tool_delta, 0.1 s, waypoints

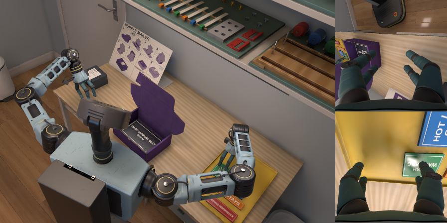R 414 1203 835, 4 100 5, -63 7 -78, 112, tips 18 -66 131, 19 66 131, -19 66 131, -19 -66 131. L -328 1083 1099, 36 86 -36, -62 51 60, 61, tips 19 39 131, 19 -38 131, -19 -38 131, -19 38 131. Base. Camera 2031, 6 73 68, 100 -8 0

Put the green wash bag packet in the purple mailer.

R500510494500500501497t500506500i500495500m500494500r500505500 L500501500500500501501t500500500i500500500m500499500r500499500 B501499501
